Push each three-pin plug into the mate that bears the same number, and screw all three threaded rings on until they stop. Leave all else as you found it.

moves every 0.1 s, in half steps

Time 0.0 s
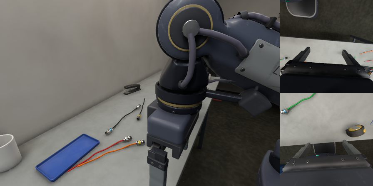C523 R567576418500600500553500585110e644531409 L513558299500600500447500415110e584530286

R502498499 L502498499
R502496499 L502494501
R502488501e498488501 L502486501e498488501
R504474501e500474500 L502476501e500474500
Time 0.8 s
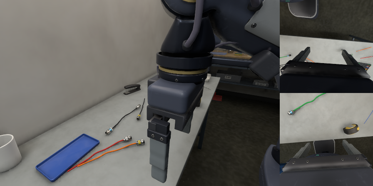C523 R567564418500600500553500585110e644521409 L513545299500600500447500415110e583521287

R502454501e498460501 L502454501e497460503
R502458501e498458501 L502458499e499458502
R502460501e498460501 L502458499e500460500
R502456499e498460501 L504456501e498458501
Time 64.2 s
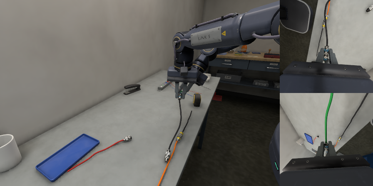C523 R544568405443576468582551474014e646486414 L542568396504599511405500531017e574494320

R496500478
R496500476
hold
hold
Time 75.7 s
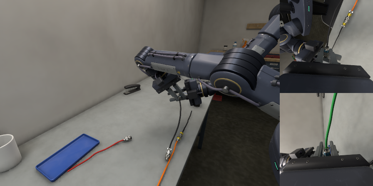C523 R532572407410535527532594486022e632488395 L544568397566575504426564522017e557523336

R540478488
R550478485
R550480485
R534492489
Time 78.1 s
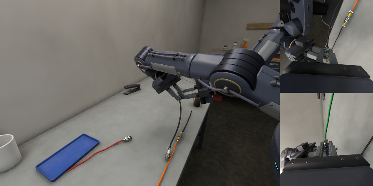C523 R542568404410535527532594486018e640484395 L544568397566575504426564522017e557524336

R502500499496500491500 L504498499501500502500
R502500499494500483500 L504498499502500506500
R504500499494500479500 L502498499504500507500
R504500499494500479500 L502498499504500507500
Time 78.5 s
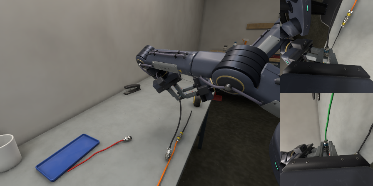C523 R543569404415547526544588483018e643482393 L544568397564577505424561523017e557522335

R501498498495500487500
hold
L502500499
hold
L502500499501500502504
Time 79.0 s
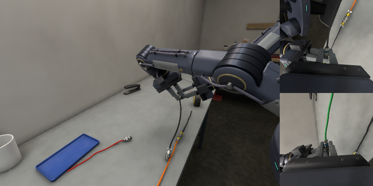C523 R542569403417550525547586481018e644481391 L544568397563577505424560523017e557520334

L502500499502500508500
L502500499504500515500
L502498499505500517500
L502498499505502517500
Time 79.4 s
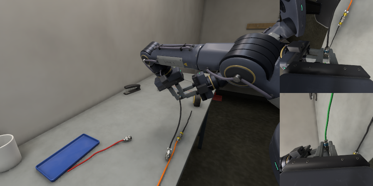C523 R542568403417550525546587481018e644481391 L544568397555583507418552525017e559516331

R502500499 L502500499506502517500
L502500499506500515500
L502498499503500510500
hold
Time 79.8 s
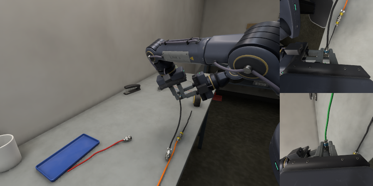C523 R542568403417550525546587481018e644481392 L544569397547588509414544527017e561510328

hold
hold
R502500499500498500513 L502498499500500500490
hold
hold
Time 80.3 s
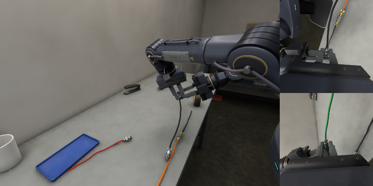C523 R542568404417550524546587482018e644481392 L544569397548587509414544526017e561511328

hold
hold
hold
R509494502
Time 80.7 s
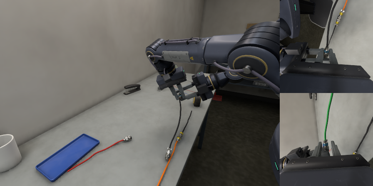C523 R542569403417550524547586482031e644481392 L544569397548587509414544527017e561510328

R523488509
R539484521501500498500 L503502503502500501500
R553480538505498497500 L501508512503502505500
R555480546512490491500 L499520529507506513500
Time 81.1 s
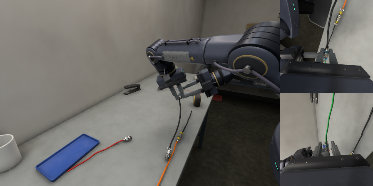C523 R550566408417551525548586484031e652479395 L543570398546588510414542528017e561511328

R549486547522482480500 L497536550512510522500
R540494541532474471500 L494548566515512527500
R533496531538464463500 L494554574516514531500
R530496527541458460500 L492560574517516533500
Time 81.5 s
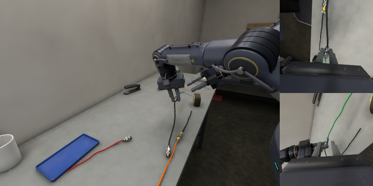C523 R559564417425562521565575513031e661476391 L542580412531594516411523539017e563513335

R527496526541456460500 L493560568516516531500
R528498530539454461500e495500481 L496566557513512526500
R528498528536452462500 L497570538509508518500
R530498529532450465500 L499568519505504511500
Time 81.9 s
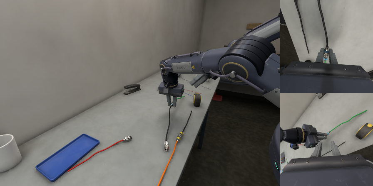C523 R565564423439577517570544556031e661476386 L541594424515596522413502549017e564518342

R529498525530448465500 L501558504
R527496526528446464500 L502540499
R527496526526442464500 L501524498
R527498526522440465500 L499508498500500500513
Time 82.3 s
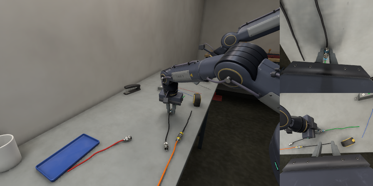C523 R570563429453587513551516584031e661476392 L541604425513596523413500549017e563521344

R529498525519440468500
R530498527517438469500 L502498499
R530498527515438469500
R527498526510436468500e470512518
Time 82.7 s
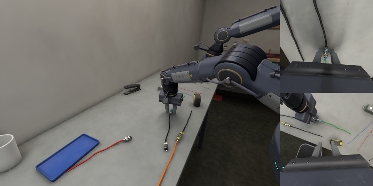C523 R577563436473596507503493600031e658478398 L541604425513596523413500549030e563522344

R527498524507434469500e465512517
R527498524503436472500
R527498526502438475500
R524498521499448480500 L501492498
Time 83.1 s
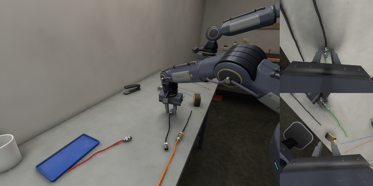C523 R583563441492600501455495589031e652480403 L541604425513596523413500549030e563522344

R516498514498462484500 L499478496500496500500
R510498506500478492500 L493462489499488496506
L482450480498474492500
R497500490500498500500 L472450470495458489500
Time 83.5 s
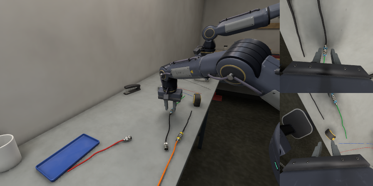C523 R585563444500600500438500579031e650482405 L539598423514596523408503540030e564518342

R487506481498498501500 L463458460494442485500
R470514464496492501500 L455470456494436483500
R455522446494488502500 L453478452492434484500
R443526432493486504500 L455482454491432482500
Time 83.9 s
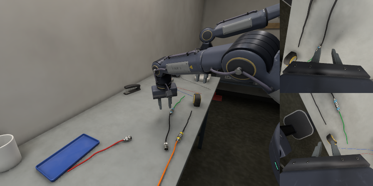C523 R579566436499600497434502575031e646483404 L529590414514596525401515494036e563514336

R439530425493484504500e452518483 L455484454493432481500
R439532423491484504500e450522482 L453486452493432481500
R437530425491484504500 L455490454493434481500
R437530423491482506500 L455492454491432480500
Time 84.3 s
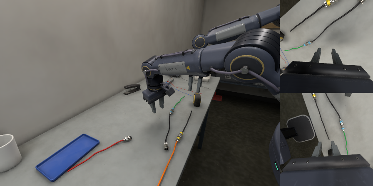C523 R565573420498599490425505566031e636487401 L519588404514595527421527445036e561513331

R437530423491484506500 L455494454491432480500
R437532423491484506500 L455498454491432482500
R437532425493484506500 L453500454493434481500
R439530423491484506500 L455502456493434479500
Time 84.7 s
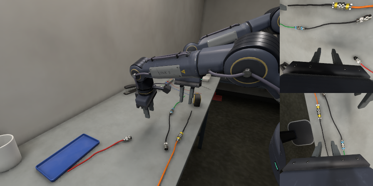C523 R550580404495599484417505556031e625494398 L508587394515595528463532413036e558515328

R439530423491484506500e447542479 L455506454491434480500
R437530425491484506500e446546477 L455508456491432480500
R437530425492484508500e449550478 L455510456493432479500
R440532427492484508500 L457514455493434479500
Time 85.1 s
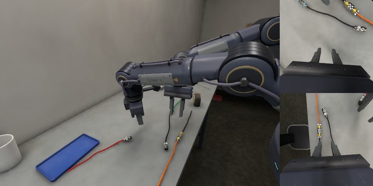C523 R536587387493597477411504545031e614504393 L498589385515594530516527405036e554519326

R439532425494484508500 L457518455490436478500
R440530427492484508500 L455520456490436478500
R440528429492484508500 L458524457491436480500
R452524444494488508500 L468520465494448483500
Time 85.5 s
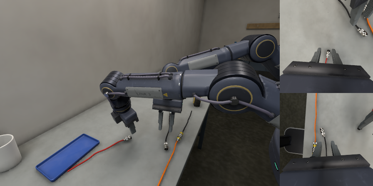C523 R522594371492595471406502533031e603518388 L487594375516594531562514423036e549529325

R469516461495492505500 L479516474495464489500
R484506479497496503500 L488508487497480495500
R494502491499498502500 L499502496499492498500
L502500499500498500500
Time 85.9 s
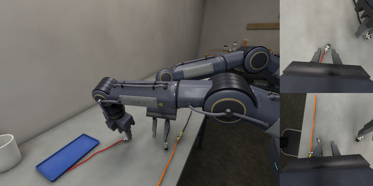C523 R517597365491594469404501529031e600525386 L484597371516594531576508436036e547534324

hold
hold
hold
hold
R504496501
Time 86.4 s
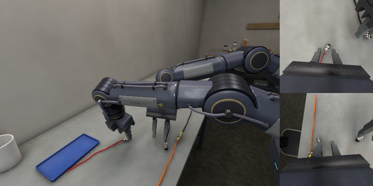C523 R517597365491594469404500529031e600525386 L484597371516594531576508436036e547534324

R505496503 L507496502
hold
hold
hold
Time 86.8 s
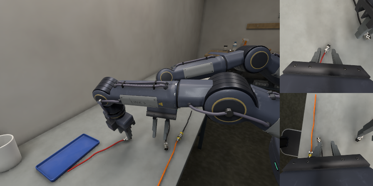C523 R517597365491594469404500529031e600525386 L484596372516594531576508436036e547534324

R511500495502494499500 L504502499
R520502489502486499500 L504506499
R527506485502480501500 L504510499
R529510484502480501500 L504514501
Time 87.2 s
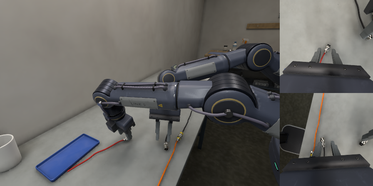C523 R521598363494595469402499519031e601523385 L484598372516594531576508436036e547534324

R524516488502486499500 L504518501
R513520495502492499500 L504518501
R508522498500496500500 L502516499
R504520499 L502514499
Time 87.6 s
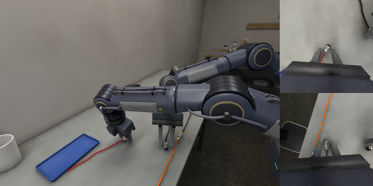C523 R523602361496595470401500513031e601523385 L484603372516594531576508436036e547536324

R502516499 L504510501
R502510501 L504506501
L504500501501500502500
hold
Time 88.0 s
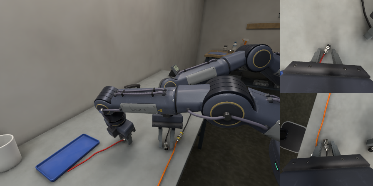C523 R523604361496595469401500513030e600524385 L484604372516594532576509436036e547536324

hold
R502500501500500500470 L504500501500500500464
hold
hold
L502500501
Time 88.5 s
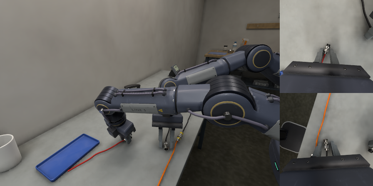C523 R523604361496595469401500513022e600524385 L484604372516594531576509436016e547536324

hold
hold
hold
hold
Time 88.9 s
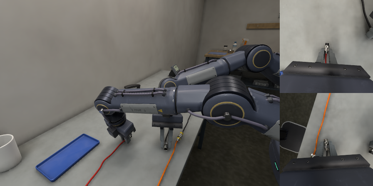C523 R523604361496595469401500513017e600524385 L484604372516594531576509436015e547536324

R502490499 L502484499
R504478501 L504466499
R504458501 L515446494502496499500
R507448504500502500500 L529438486503494497500
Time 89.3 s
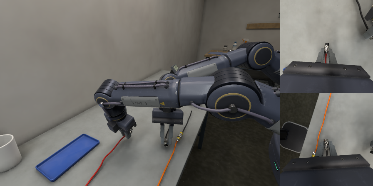C523 R523599362496595469401500513017e601522385 L485596371515593533577509437015e548531323

R512444513498506501500 L549440473507490494500
R518446522496508501500 L565448464510486491500
R525452531496510501500e527456518 L576454460512484489500
R529456540494512502500e532454521 L580458457511484487500
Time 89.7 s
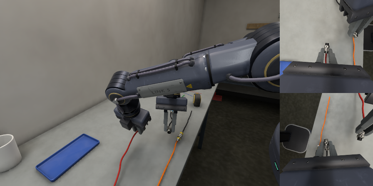C523 R527588367493594467402500520017e606513388 L499585363518589542584508447015e556510311

R532458543494514502500e536454528 L583460454511484487500
R532460543494514502500 L582462456511484487500
R532458543494514502500 L580462457512486484500
R529458542492514502500 L577466461514486484500
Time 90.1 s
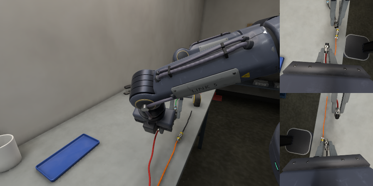C523 R533579376488592464405499531017e615503394 L516577353521583552591504458015e568495297

R525464533490512503500 L565476479522490482500
R520470522486510504500 L551486499532494479500
R508480498481508505500 L536498520540498479500
R497488480475504508500 L525504533546498480500
